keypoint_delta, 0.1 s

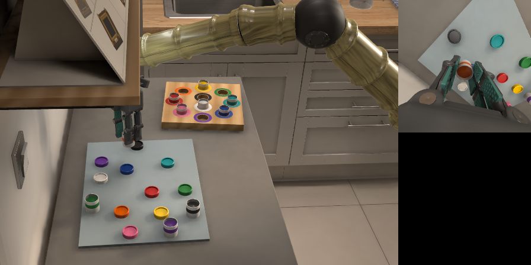R -164 867 1260, 0 100 0, 62 0 -78, 31. Camera 1833, 2 56 83, 100 -3 0

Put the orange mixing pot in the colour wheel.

R519499550520501476481501525
